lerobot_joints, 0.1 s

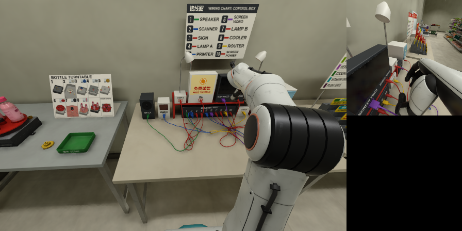R joints 17 13 89 -53 53 89, 714 -291 207, 51 0 -86, 1 -100 0, 25, tips 24 34 154, 24 99 156, 9 62 105, -14 58 93, -31 56 84. Torso joints 341. Base. Head -3 37. Camera 28 151 622, 80 -4 -60, -5 -100 0
{"j1.pos": 17.4, "j2.pos": 12.9, "j3.pos": 89.1, "j4.pos": -53.2, "j5.pos": 52.8, "j6.pos": 88.8, "grip.pos": 18, "thumb_x.pos": 23.9, "thumb_y.pos": 34.2, "thumb_z.pos": 154.2, "index_x.pos": 23.8, "index_y.pos": 99.1, "index_z.pos": 156.2, "middle_x.pos": 9.0, "middle_y.pos": 61.8, "middle_z.pos": 105.0, "ring_x.pos": -14.0, "ring_y.pos": 57.6, "ring_z.pos": 93.4, "little_x.pos": -30.7, "little_y.pos": 56.0, "little_z.pos": 84.2, "t1.pos": 341.0, "forward.pos": 0.0, "left.pos": 0.0, "turn_left.pos": 0.0, "pan.pos": -2.9, "tilt.pos": 36.9}

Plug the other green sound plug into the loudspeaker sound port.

{"j1.pos": 17.7, "j2.pos": 12.4, "j3.pos": 89.7, "j4.pos": -53.3, "j5.pos": 52.7, "j6.pos": 88.9, "grip.pos": 19, "thumb_x.pos": 23.4, "thumb_y.pos": 33.2, "thumb_z.pos": 154.2, "index_x.pos": 23.3, "index_y.pos": 100.1, "index_z.pos": 156.2, "middle_x.pos": 8.9, "middle_y.pos": 61.8, "middle_z.pos": 104.8, "ring_x.pos": -14.0, "ring_y.pos": 57.7, "ring_z.pos": 93.4, "little_x.pos": -30.5, "little_y.pos": 56.0, "little_z.pos": 84.3, "t1.pos": 341.0, "forward.pos": 0.0, "left.pos": 0.0, "turn_left.pos": 0.0, "pan.pos": -2.9, "tilt.pos": 36.9}
